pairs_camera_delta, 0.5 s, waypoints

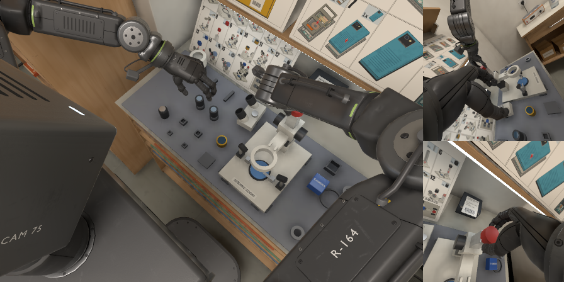R 215 -81 722, 5 40 92, 90 -42 13, 37, tips 13 14 104, 20 64 106, 5 64 106, -8 35 47, -18 35 43. L -35 -120 733, 29 49 83, -89 -18 42, 59, tips 13 -3 104, 20 -75 106, 5 -75 105, -8 -34 55, -17 -33 50. Base. Camera 883, -5 -42 -91

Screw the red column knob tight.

R: position x=+0 y=+2 z=+0 rotation rx=-3.3 ry=-25.5 rz=-56.1 grip=+5 thumb thumb_x=+0 thumb_y=-2 thumb_z=+0 index index_x=+0 index_y=+3 index_z=+0 middle middle_x=+0 middle_y=+3 middle_z=+0 ring ring_x=+0 ring_y=-1 ring_z=+6 little little_x=+1 little_y=-2 little_z=+6 | L: position x=+1 y=+0 z=+0 rotation rx=+0.1 ry=-0.1 rz=+0.0 grip=+1 thumb thumb_x=+0 thumb_y=+1 thumb_z=+0 middle middle_x=+0 middle_y=+0 middle_z=+0 ring ring_x=+0 ring_y=+0 ring_z=+0 little little_x=+0 little_y=+0 little_z=+0 | base forward=+0 left=+0 turn_left=+0.0
